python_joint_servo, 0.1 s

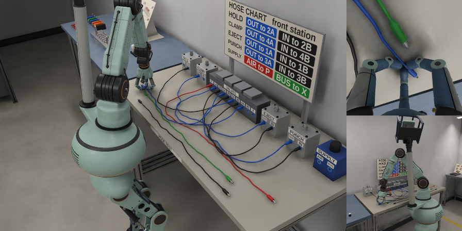R joints -47 28 123 -1 18 -70, 266 331 1, 2 13 -99, -46 88 11, 11, tips 0 -14 132, 12 7 133, -12 7 133. Torso joints 291. Base. Camera -400 -1325 1004, 37 74 -56, 87 -48 -7
arm.servo_j([-0.814, 0.497, 2.149, -0.024, 0.308, -1.224])
arm.gripper.move(0.011)
arm.move_thumb(0.000, -0.014, 0.132)
arm.move_index(0.012, 0.007, 0.133)
arm.move_middle(-0.012, 0.007, 0.133)
torso.move(0.291)
base.move(0.000, 0.000, 0.000)

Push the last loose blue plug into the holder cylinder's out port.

arm.servo_j([-0.818, 0.499, 2.151, -0.024, 0.304, -1.221])
arm.gripper.move(0.000)
arm.move_thumb(0.000, -0.010, 0.133)
arm.move_index(0.007, 0.004, 0.133)
arm.move_middle(-0.007, 0.004, 0.133)
